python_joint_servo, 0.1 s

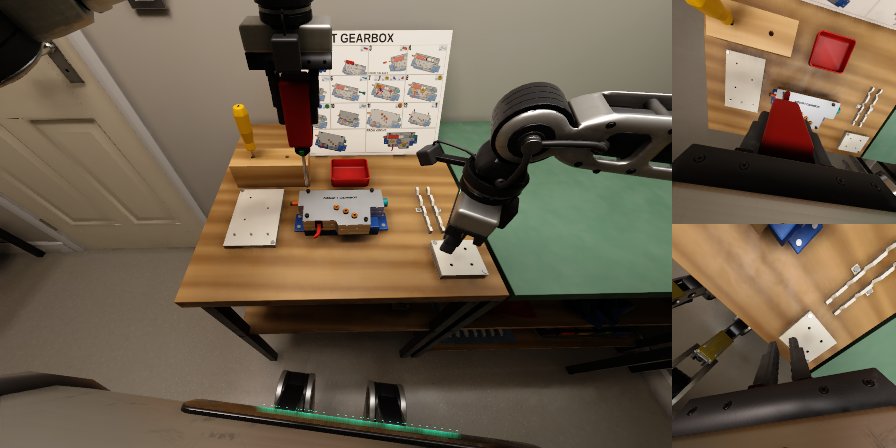R joints 94 48 -97 122 -90 85 7, 360 -160 102, 0 0 -100, 92 -39 0, 16. L joints 104 26 -88 82 -79 100 -116, 488 109 239, 0 0 -100, 13 -99 0, 42. Torso joints 372. Base. Head 6 52. Camera 115 8 438, 61 6 -79, 11 -99 0
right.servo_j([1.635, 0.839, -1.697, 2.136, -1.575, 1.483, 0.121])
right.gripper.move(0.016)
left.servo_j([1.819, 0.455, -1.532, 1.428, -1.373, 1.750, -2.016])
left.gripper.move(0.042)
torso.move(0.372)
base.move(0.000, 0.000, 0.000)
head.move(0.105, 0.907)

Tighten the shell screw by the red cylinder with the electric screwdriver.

right.servo_j([1.635, 0.839, -1.697, 2.137, -1.575, 1.483, 0.122])
left.servo_j([1.811, 0.454, -1.534, 1.430, -1.379, 1.742, -2.016])
left.gripper.move(0.032)
